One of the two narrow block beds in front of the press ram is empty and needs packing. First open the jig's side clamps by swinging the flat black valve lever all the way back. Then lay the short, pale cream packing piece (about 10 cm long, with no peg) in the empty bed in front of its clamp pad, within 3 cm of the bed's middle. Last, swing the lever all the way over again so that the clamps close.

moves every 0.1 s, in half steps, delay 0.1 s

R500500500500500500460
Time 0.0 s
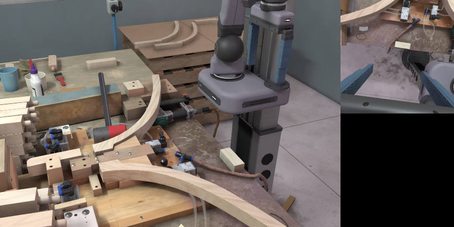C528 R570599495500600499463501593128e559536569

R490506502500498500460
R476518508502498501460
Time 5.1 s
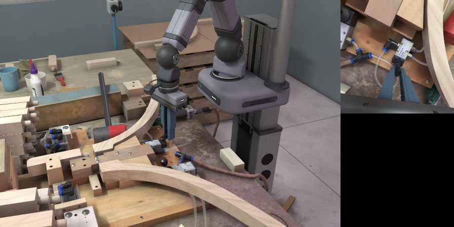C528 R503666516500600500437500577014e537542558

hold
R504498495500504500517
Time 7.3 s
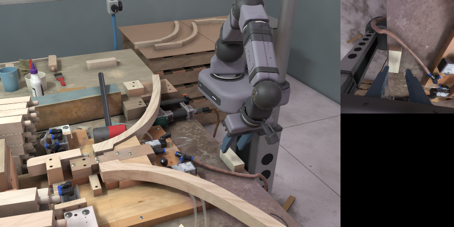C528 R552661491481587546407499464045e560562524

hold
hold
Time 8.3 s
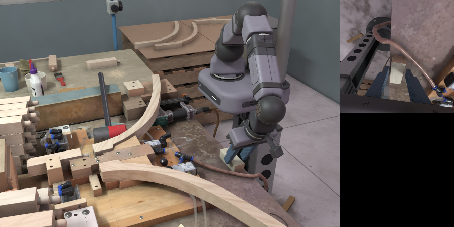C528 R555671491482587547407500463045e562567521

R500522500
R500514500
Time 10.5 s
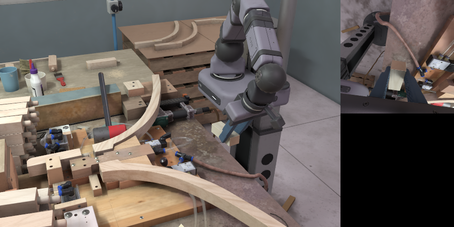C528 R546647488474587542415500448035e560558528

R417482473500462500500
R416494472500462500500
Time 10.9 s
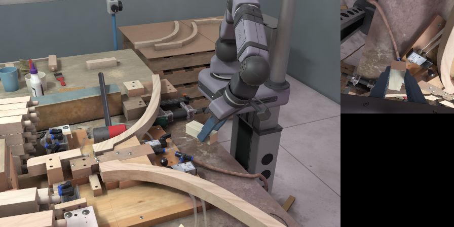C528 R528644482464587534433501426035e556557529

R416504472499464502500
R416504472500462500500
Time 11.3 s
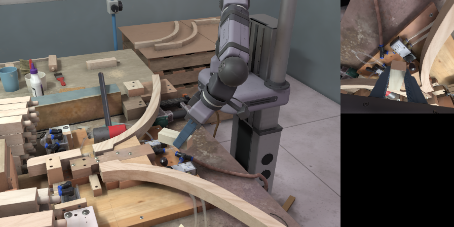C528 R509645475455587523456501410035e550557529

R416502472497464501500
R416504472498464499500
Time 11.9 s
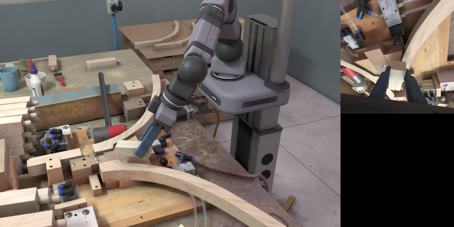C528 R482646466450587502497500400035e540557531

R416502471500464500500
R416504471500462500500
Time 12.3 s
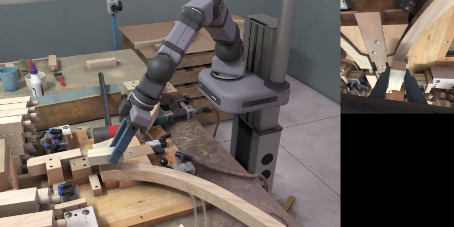C528 R463647459452587489524501403035e531561531

R414504472499478502500
R435502478500488500500
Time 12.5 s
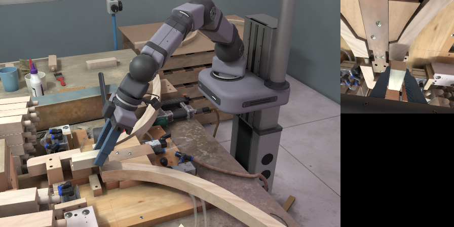C528 R453647456453587483534500406035e526565531

R458502486500494500500
R481500493
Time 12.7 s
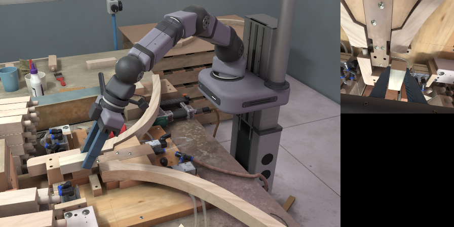C528 R446648453454587482537500407035e521571529

R495498497
hold
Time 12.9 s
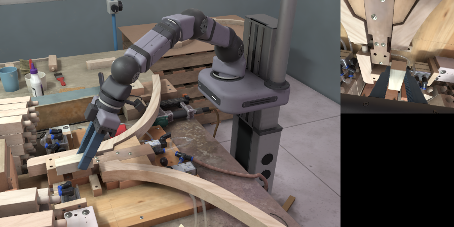C528 R445648453454587481538500407035e520573528

hold
R485510490
R468522483501500498500
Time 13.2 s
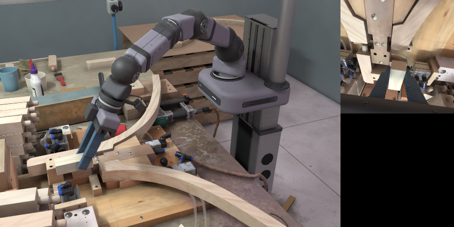C528 R445647453454587481538500407035e520573528

R468544483
R477556487
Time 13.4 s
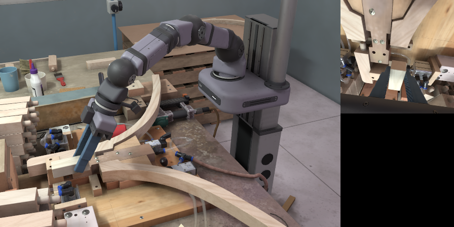C528 R442650451454587482538500407035e517580526

R490550493500498500500
R496538498
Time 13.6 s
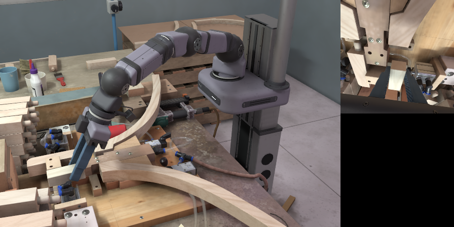C528 R439656449455587482538500407035e515587524

R498528499
R500520500
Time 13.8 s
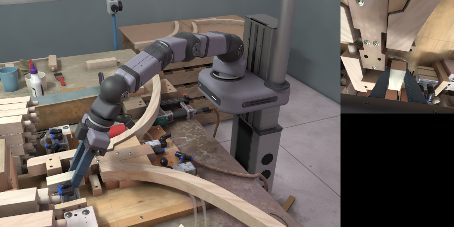C528 R439660449455588482539501408035e514590524

hold
hold
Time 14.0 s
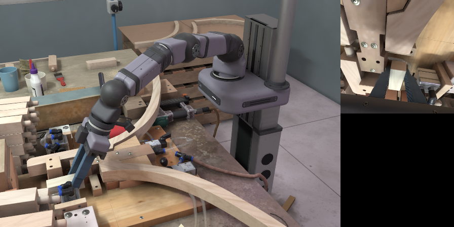C528 R438662449455587481538500408035e514590524

hold
R502506501501500498510
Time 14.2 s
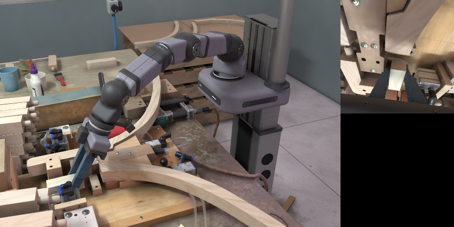C528 R438662449454587481538500408035e514590524

R502504501501500498504
R504498502500502500500
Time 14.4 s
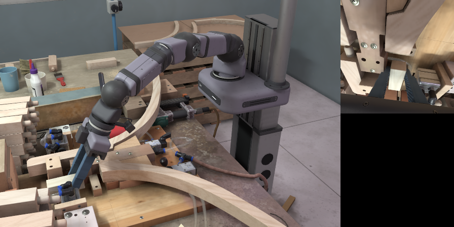C528 R438662449454587481538500408041e514590524

R504492502499502502500
R506474501
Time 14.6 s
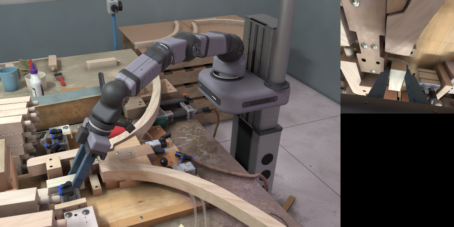C528 R438662449454587481538500407039e514589524

R511460505
R519450511
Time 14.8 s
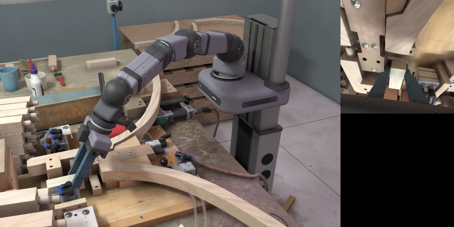C528 R439660449453586481538500407039e515586524

R528446520499506497493
R541456535491520491500
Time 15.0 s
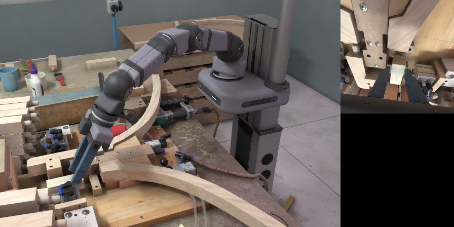C528 R441655450453586481538500407039e517581526

R549472550485536486500
R548488552482546482500
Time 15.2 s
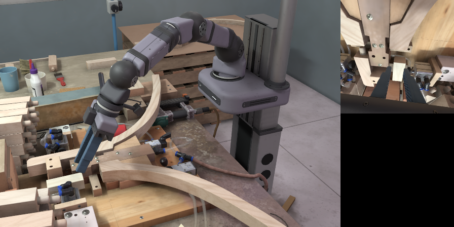C528 R445649454455587481531496405032e519573529

R543498545481550480500
R540502542481552480500
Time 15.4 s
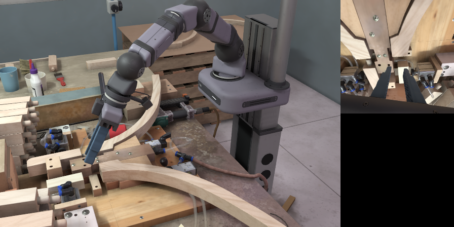C528 R451648460457589482514487402032e522565533

R538502541483554481500
R539502539485554481500
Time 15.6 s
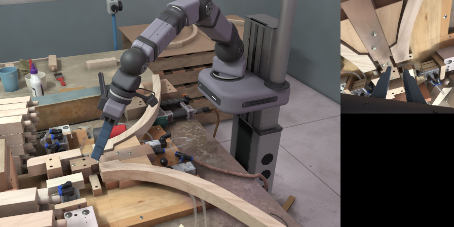C528 R455648465461591484493480402032e524561536

R539502539485552481500
R538502541485552481500
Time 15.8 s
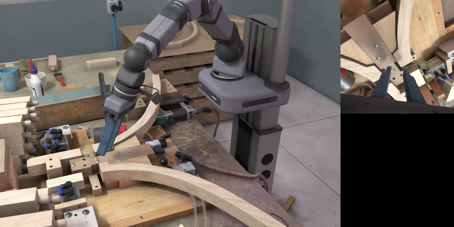C528 R459648469464592486472475407032e526558538

R540500542486554482500
R541500540488556483500
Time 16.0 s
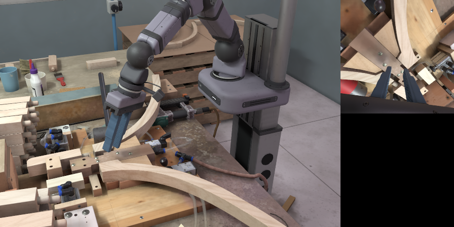C528 R463648474468594487452472417032e527555541

R539502539491556482500
R538504541491556482500
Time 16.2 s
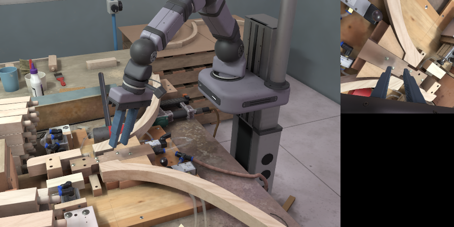C528 R468648478472595488434472430032e529552544

R539502543490554484500
R540500542492556485500
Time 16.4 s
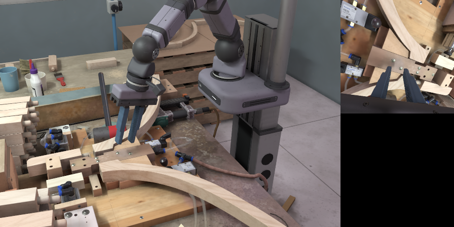C528 R472649483476597490419474447032e530550546

R538500541494556486500
R539502539494556484500
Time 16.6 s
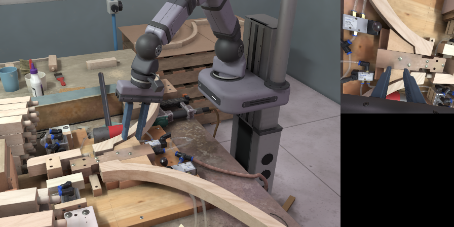C528 R476649488479597491408478466032e532548549

R538502541496556485500
R540502542497556488500
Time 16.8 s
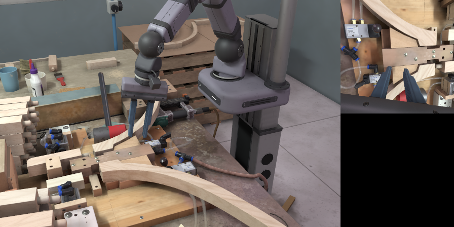C528 R480649492483598493402483487032e533546551

R541502540497558488500
R539502539498558486500
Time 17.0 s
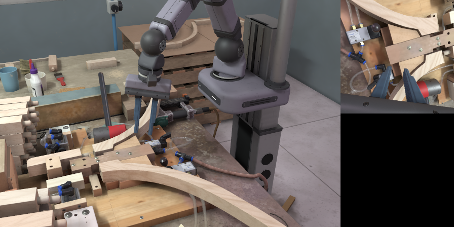C528 R484649496486599495401486504032e535544554

R538504541500556487500
R540506542502556487500
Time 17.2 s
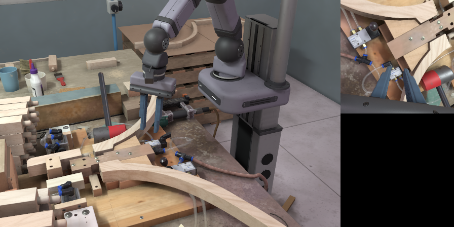C528 R489649501491600496405493531032e536543556

R543510545503554490500
R545524549503546490500
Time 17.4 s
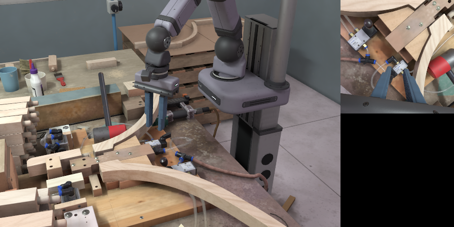C528 R493650506495600498414497551032e538542559

R546536547502536492500
R531546533502520496500
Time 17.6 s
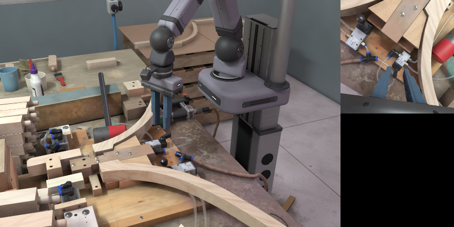C528 R497651510497600499422499563032e540540561

R516552517
R506546505
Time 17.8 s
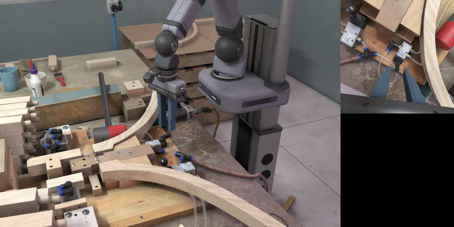C528 R502657515500600500431500572032e540540562

R502534501
R500522500
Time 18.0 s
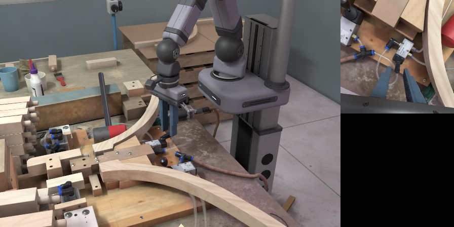C528 R503663516500600500431500572032e539541560

R500512500
R500506500
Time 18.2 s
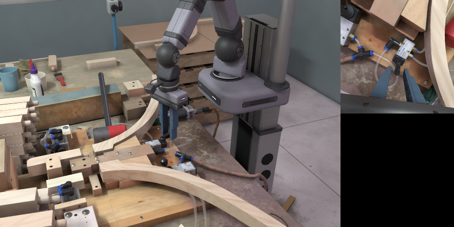C528 R503665516500600500431500572032e538542558

hold
hold
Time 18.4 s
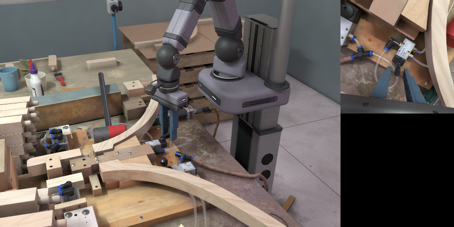C528 R503666516500600500431500572032e537542558

hold
R500498500500500500475
hold
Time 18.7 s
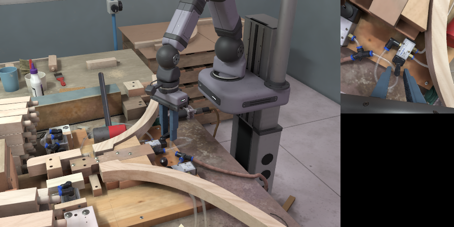C528 R503666516500600500430500572032e537542558

R500500500
hold
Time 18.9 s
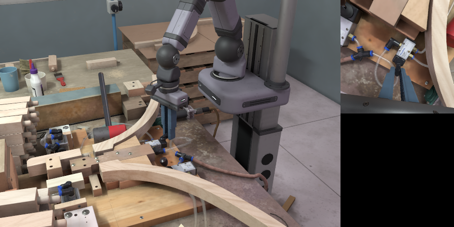C528 R503666516500600500431500572014e537542558

R497500501500496500500
R497500501500488500500
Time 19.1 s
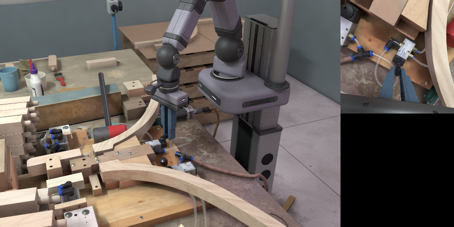C528 R503666516500600500430500572014e537542558

R494500504500474500500
R490500506500460500500
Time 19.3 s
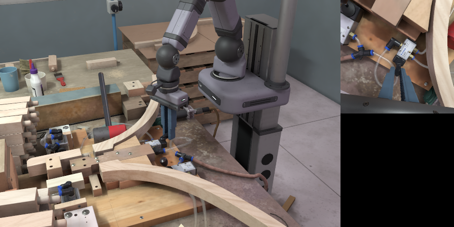C528 R503666516500600500428500570014e537542558

R487500509500450500500
R484500510500446500500
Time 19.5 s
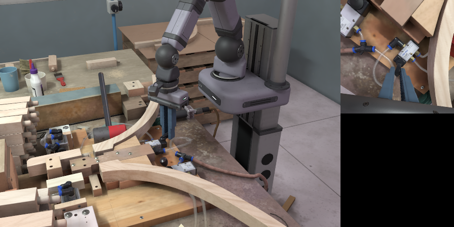C528 R503666516500600500419500559014e537542558

R485500508500446500500
R484500506500446500500
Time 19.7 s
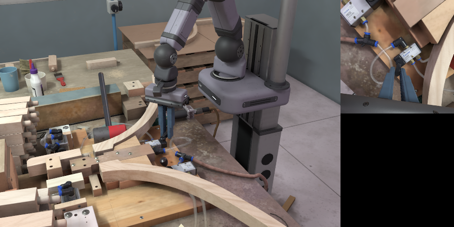C528 R501666517500600500407500536014e536542558

R482500505500446500500
R483500503500446500500
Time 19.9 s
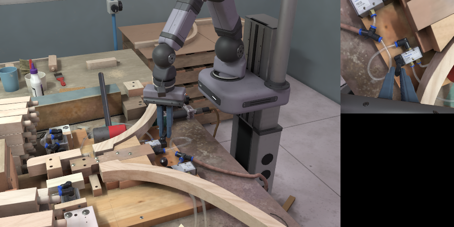C528 R500666518500600500401500516014e536542558

R482500500500446500500
R483500498498448499500
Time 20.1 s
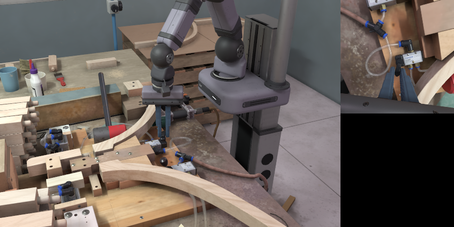C528 R498666518500600500400500495014e535542558

R485500499498458499500
R489500499500472500500
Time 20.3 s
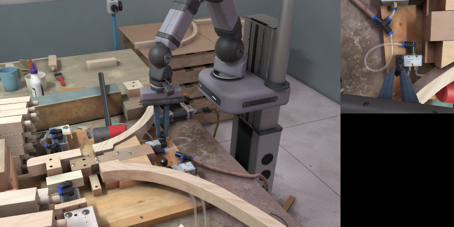C528 R497666518500600500403500476014e534543558

R492500498502484501500
hold
